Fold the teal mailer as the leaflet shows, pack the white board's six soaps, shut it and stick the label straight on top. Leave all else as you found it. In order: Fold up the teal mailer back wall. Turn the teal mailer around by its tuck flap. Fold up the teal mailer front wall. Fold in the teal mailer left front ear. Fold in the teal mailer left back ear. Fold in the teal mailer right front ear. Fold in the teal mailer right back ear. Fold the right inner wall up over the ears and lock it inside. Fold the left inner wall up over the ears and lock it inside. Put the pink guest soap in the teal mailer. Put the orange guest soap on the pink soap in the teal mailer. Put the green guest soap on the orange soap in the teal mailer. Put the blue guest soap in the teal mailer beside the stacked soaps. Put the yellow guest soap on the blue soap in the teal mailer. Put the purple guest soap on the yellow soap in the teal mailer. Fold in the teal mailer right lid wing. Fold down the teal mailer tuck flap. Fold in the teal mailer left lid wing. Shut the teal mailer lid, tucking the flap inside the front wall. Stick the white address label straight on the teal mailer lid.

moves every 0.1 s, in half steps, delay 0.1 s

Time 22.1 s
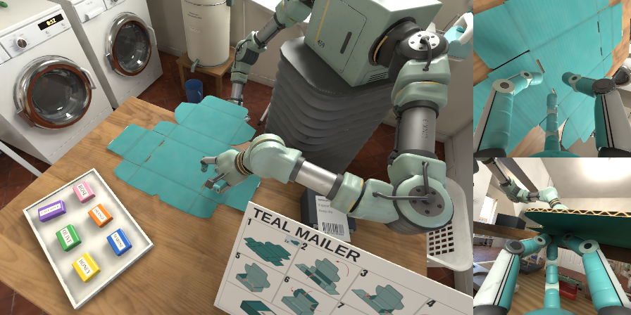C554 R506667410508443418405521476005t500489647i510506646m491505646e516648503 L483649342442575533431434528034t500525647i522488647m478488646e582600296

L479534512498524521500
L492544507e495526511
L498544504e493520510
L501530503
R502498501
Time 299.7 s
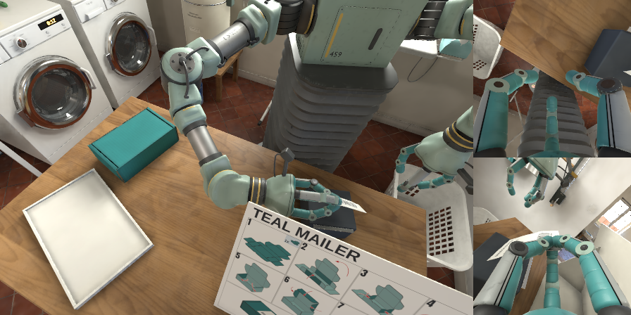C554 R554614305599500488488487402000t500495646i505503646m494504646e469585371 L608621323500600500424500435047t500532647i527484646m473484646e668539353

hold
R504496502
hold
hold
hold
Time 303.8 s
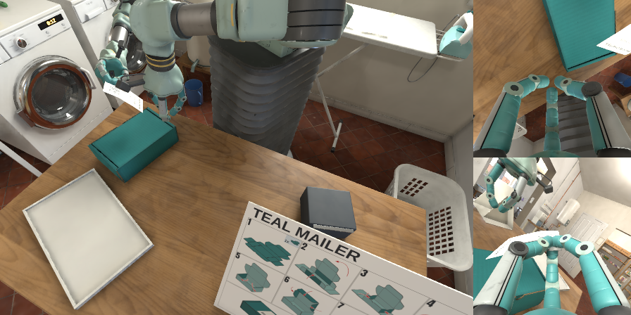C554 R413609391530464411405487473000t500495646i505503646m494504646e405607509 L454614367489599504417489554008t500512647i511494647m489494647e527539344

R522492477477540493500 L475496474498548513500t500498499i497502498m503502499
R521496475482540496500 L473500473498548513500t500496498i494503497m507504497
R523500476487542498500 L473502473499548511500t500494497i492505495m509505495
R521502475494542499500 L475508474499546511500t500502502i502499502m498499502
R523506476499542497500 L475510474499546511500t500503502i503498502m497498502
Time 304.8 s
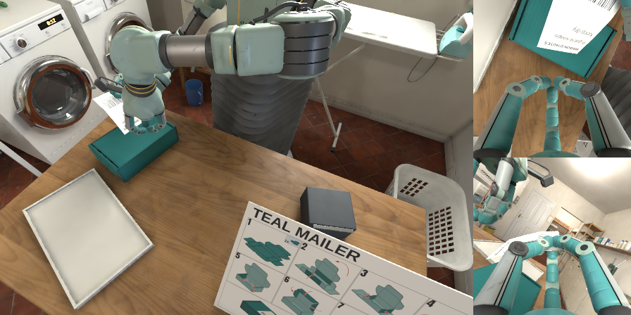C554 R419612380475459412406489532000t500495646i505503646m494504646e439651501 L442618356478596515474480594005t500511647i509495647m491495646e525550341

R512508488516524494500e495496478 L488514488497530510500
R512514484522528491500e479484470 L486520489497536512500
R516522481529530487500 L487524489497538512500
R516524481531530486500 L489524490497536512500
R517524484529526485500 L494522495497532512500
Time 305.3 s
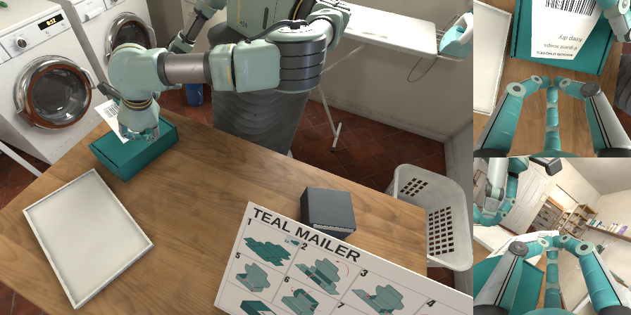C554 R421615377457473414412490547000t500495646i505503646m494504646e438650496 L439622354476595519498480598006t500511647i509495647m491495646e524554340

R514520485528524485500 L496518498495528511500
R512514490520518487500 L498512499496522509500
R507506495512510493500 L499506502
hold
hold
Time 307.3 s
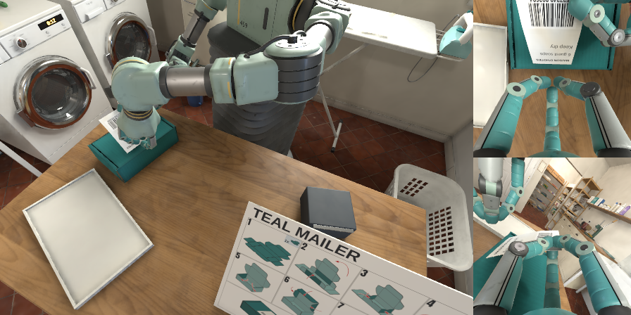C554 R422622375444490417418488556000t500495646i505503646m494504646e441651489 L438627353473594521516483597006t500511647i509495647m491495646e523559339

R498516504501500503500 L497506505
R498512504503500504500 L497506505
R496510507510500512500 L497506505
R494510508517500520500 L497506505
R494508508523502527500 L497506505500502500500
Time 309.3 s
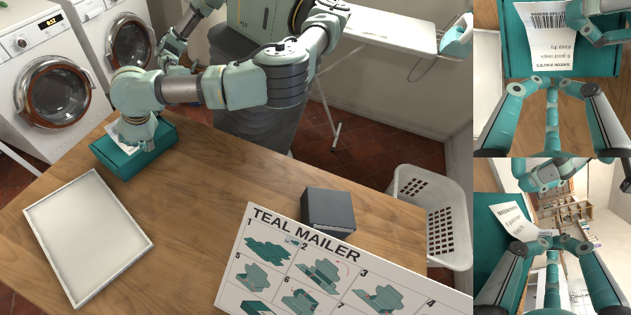C554 R421629376445499416442428538000t500495646i505503646m494504646e430643490 L434632356474594522519483597006t500511647i509495647m491495646e518563341

L468518529
L474522525
L482520518
R504498500 L492518512
R505498498 L496516507
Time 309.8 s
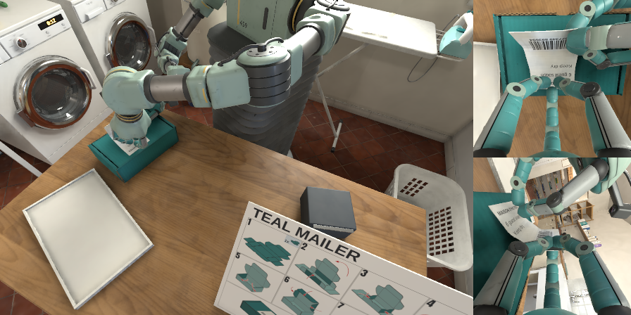C554 R421629376445499416442428539000t500495646i505503646m494504646e430643490 L428636361474594522519483597006t500511647i509495647m491495646e513566344

R505498498 L501514503
L502512501
L502510501
L502508501
hold
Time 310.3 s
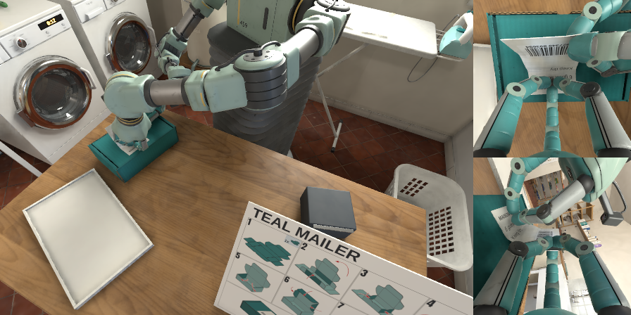C554 R422629375445499416442428538000t500495646i505503646m493504646e431643490 L428640361474594522519483597004t500511647i509495647m492496645e512568345

Lm496497503
hold
Lm495496503
Lm494496504
Lm494495504
Lm493495504
Lm492494504
R502496501 Lm492494505
Rt500519488i477487482m524486482 Lm491493505
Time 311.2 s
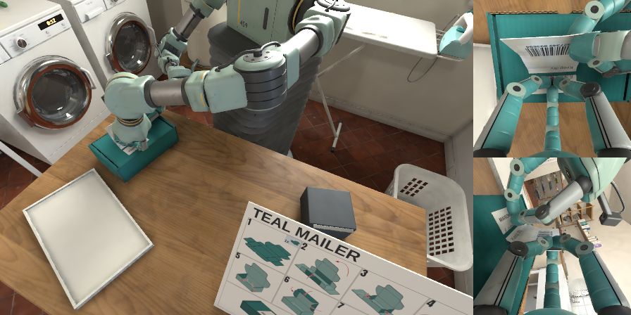C554 R422629375445499416442428538000t500495646i505503646m493504646e431643490 L427640361473594522519483597003t500511647i509495647m493497645e512568345

Rt500507497i492495495m509495495 L504504502
R502496501t500499500i501500500m499500500 Lm491492505
Rt500498500i502501500m498501500 Lm490492505
Rt500497499i502502499m498502499
Rt500496499i503502499m497502499 Lm489492506
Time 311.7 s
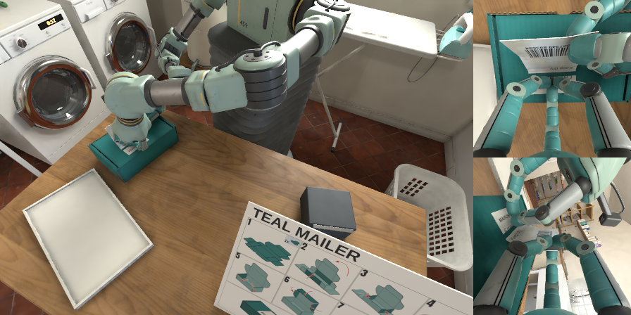C554 R422629376445499416442428539002t500492646i508504646m491504647e431643489 L427640361473594522519483597004t500511647i509495647m493496645e512568345

Rt500488500i509505500m490507500
Ri509505501m489507500 Lm488491506
Rm490508500
Rm494506500 Lm487491506
R503498504m497506500
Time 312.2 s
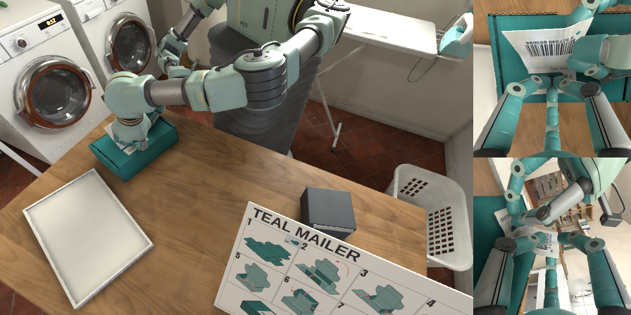C554 R422629375445499416442428538025t500480646i516510646m479510646e431643489 L427640361473594522519483597004t500511647i509495647m493496646e512568345

R508496520 Lm486490506
R516496537i501500500m501504500
R517492551498500499500m503504501
R518486558494500495500m504504501 Lm485489506
R510470570481500480500m504505501
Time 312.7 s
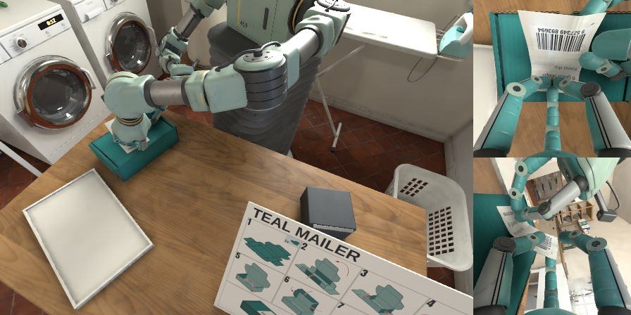C554 R424629381446499416441429539027t500480646i518510646m477510646e431644495 L427639362473594522519483597004t500511647i509495647m492497645e512568345

R503456581471502464500m504505500 Lm485488507
R499446589463500453500
R497446583461500452500m502500500e510506565 Lm487490506
R499462557472500466500m502499500
Rm501498500
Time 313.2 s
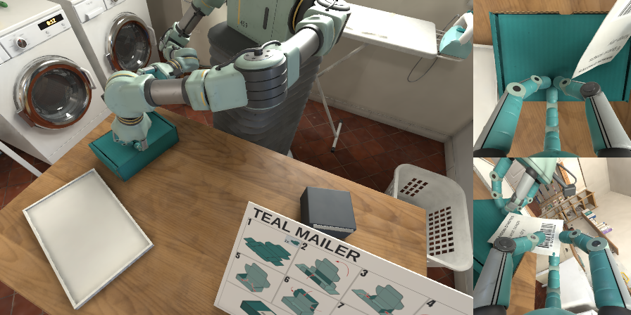C554 R425619399445495417425459552026t500480646i518510647m482515647e433646510 L427639362473594522519483597006t500511647i509495647m490494647e512568345

hold
Rm500498500
Rm500497500
R502498501m499497500 Lm488491506
hold
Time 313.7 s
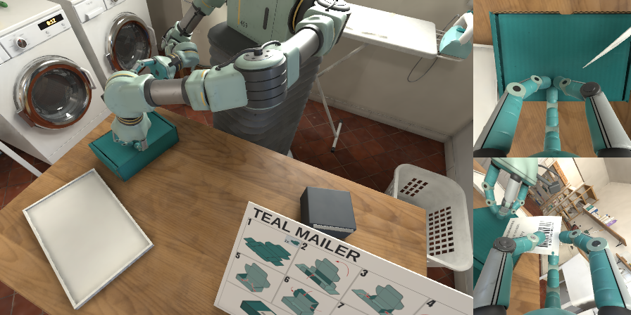C554 R425618400444494417424464554025t500480646i518510647m483511647e433646510 L427639361473594522519483597006t500511647i509495647m490494647e512568345

hold
hold
R501500498 Lm488491505
hold
hold
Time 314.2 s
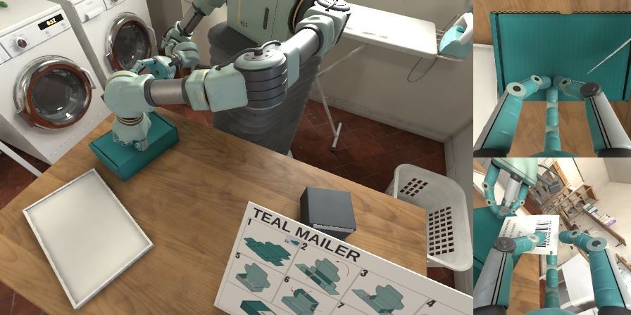C554 R425618400444494417424464554025t500480646i518510647m482510647e433646510 L427639361473594522519483597006t500511647i509495647m490494647e512568345

R502498501
hold
L504504502
Rm499501499 L504494502
L505484498
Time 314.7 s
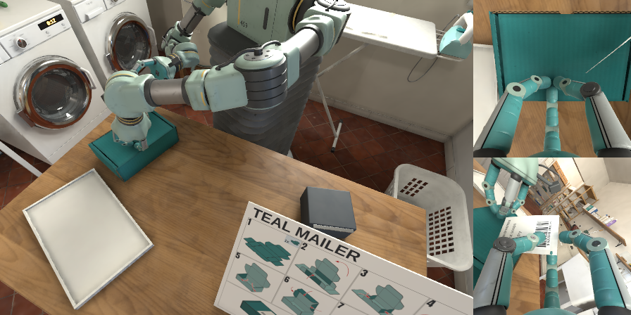C554 R425619400444494417424464554025t500480646i518510647m482510647e433646510 L427639362473594522519483597007t500511647i509495647m490493647e512568345

Rm499501500 L512476495
R504496497501502498500 L520470487m492495503
R504494493503504495500 L529466481m497498501
R502492483503508488500m501500500 L529470481501492498500t500508500i507496500m500501497
R501492476506512483500 L525478485503480495500t500513500i512493500m498501496
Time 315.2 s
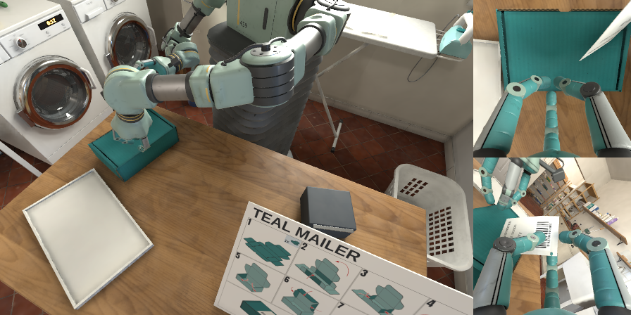C554 R425618399443497418424465555026t500480646i518510647m481511646e434647507 L431633358474594522518483597016t500513647i510494647m480487651e516564342

R499494470509514478500 L516488490503468490500m499501496
R499496466510516476500 L512492495503460488500
R498496463510516474500 L510492494504458487500
R499498462511518472500 L511490496505458489500e493484505
R500498460512520470500 L512492495505460489500
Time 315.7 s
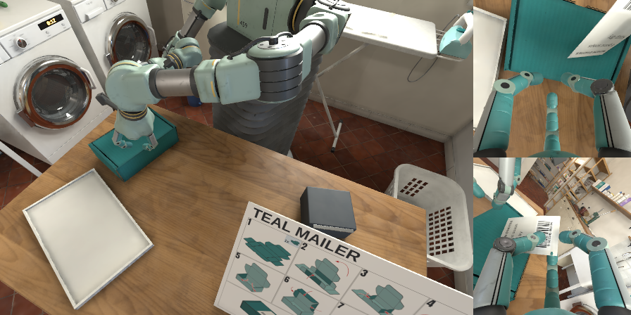C554 R423618392434514426425476562025t500480646i518510647m481511646e437648488 L434632356476596517489480597032t500524647i521488647m480488647e517560342

R501500458513520469500 L511492496503460488500
R501500458513520469500 L511492496504460487500
R498500459512518470500m500500501 L511492496504458487500
R496500462511518472500 L509492495503458488500
R497500465510518474500 L509492495503458488500
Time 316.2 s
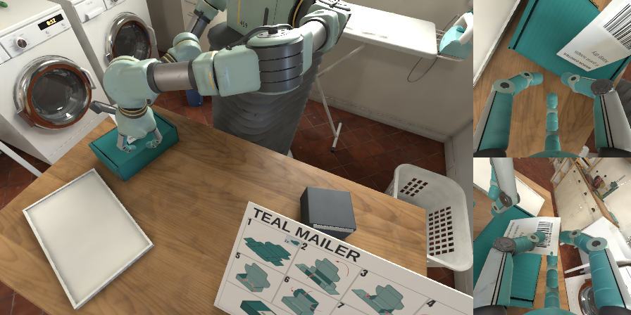C554 R422620382430536438431486571025t500480646i518510647m481511647e442645467 L436631354480597514457479588032t500524647i521488647m480488647e517557344

R500500469510516474500m501499500 L511492496503460488500
R500500473509514478500 L511492496505460489500
R498500477507510481500 L512492495505460489500
R500500482507508486500 L509492495505460489500
R501498489504506491500 L508494497503466490500
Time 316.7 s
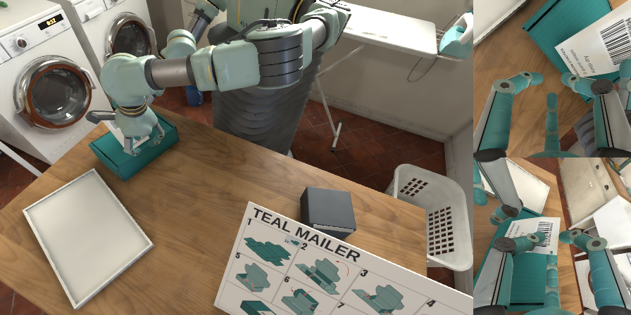C554 R422621376432551448436493577025t500480646i518510647m482510647e444639455 L438629353485598512430481569032t500524647i521488647m480488647e516555344

hold
Rm500500499 L504496502
R501496503
L501496503500500500500
Rm499501500
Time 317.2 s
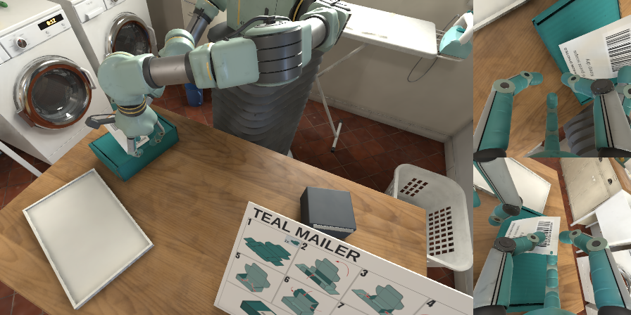C554 R422621375432553450437493578025t500480646i518510647m482510646e444637453 L439629352486598511424483563032t500524647i521488647m480488647e516554345

hold
hold
R500496504
hold
hold
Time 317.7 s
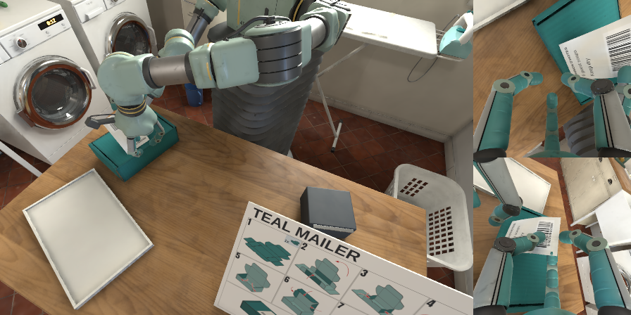C554 R421621375432553450437493578025t500480646i518510647m481511646e444637453 L439629352486598511424483563032t500524647i521488647m480488647e516554345

hold
hold
R502502501496492505500
R503506499494486508500
R504510502494488508500
R501508503
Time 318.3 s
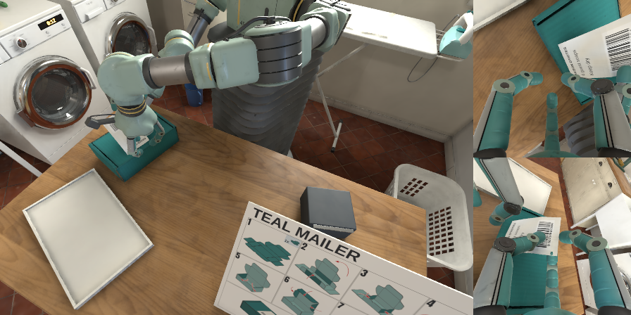C554 R422622375433550445434493575025t500480646i518510647m481511646e445640456 L439629352486598511424482563032t500524647i521488647m480488647e516555345

R496512507497498501500
R490514511497498496500
R486520515495500493500
R482524518493500492500m500500501
R482530518493500492500
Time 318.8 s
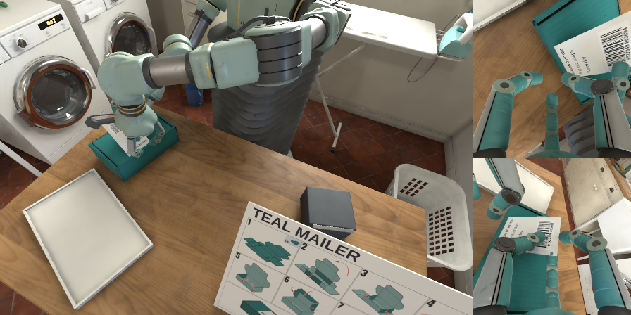C554 R420626376435549443432496574025t500480646i518510647m481511646e445644461 L439629352486598511424482563032t500524647i521488647m480488647e516555345

R486532515493500492500
R489530513495500493500m500499500
R493528510495500496500
R494526508497500496500
R497522505497500496500
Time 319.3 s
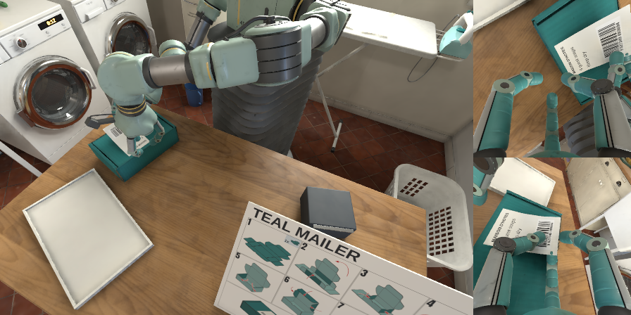C554 R417633379437550440432503574025t500480646i518510647m481510647e448649468 L438629352486598511424483563032t500524647i521488647m480488647e516555345

R498512504m501500499
R501504503
hold
R501498503
hold
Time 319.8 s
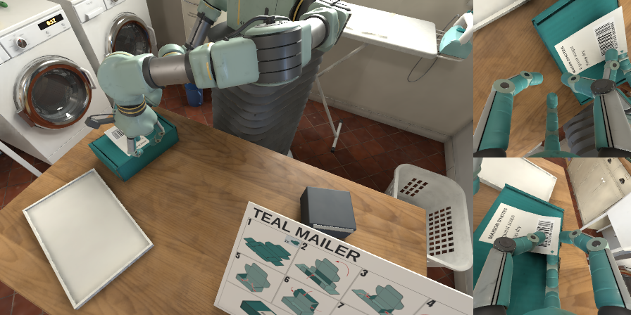C554 R417636379438550440432504574024t500480646i518510647m483510646e448650469 L438629352486598511424483563032t500524647i521488647m480488647e516555345

Rm498501500 L498498504
L487504514
Rm498501501 L472510526
Rm497501501 L457516537499500497500
L449520544497500496500
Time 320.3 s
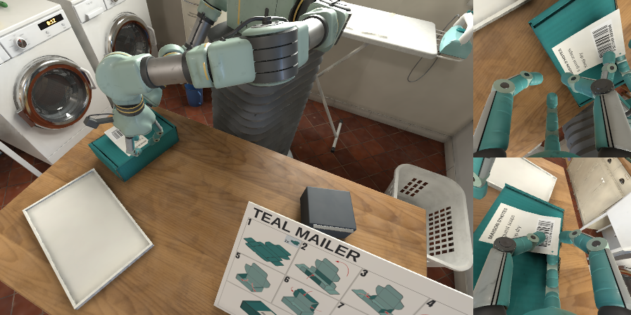C554 R417636379438550440432504574024t500480646i518510647m483510646e448650469 L435630355486598511424483563032t500524647i521488647m480488647e511556347

Rm497501501 L449522544495500496500
L457524539
L471526528
Rm497502501 L482526518498500499500
L493522510
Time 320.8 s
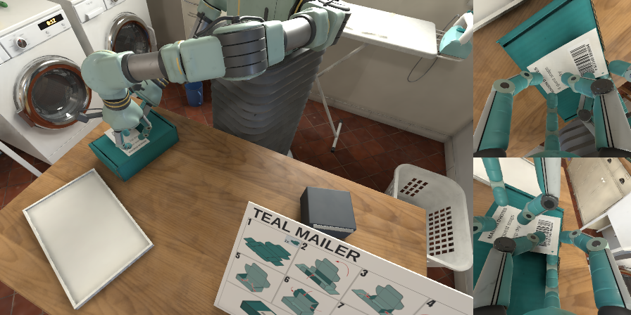C554 R416636379438550440432504574024t500480646i518510647m482510646e448650469 L426636363489599509424486563032t500524647i521488647m480488647e501561355

L499520506
Rm496502501 L501516503
L502512501
R502498501m497502501 L501512503497500496500
L501514503493500492500
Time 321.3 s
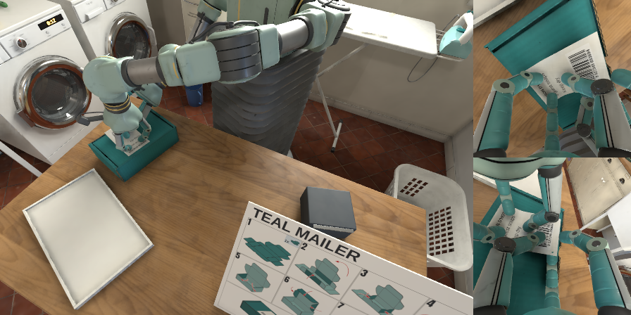C554 R417636379438550440432504574026t500480646i518510647m480511647e448650469 L425639363489599508424486563031t500524647i521489646m480489646e499562356

R503498499m499501501 L501516503491500487500i500499501
R504498497 L500518504489500486500
R504498497m501500500 L500520504491500487500i500498501m499498501
R504498497 L501520503492500489500
Rm501499499 Lm499498502
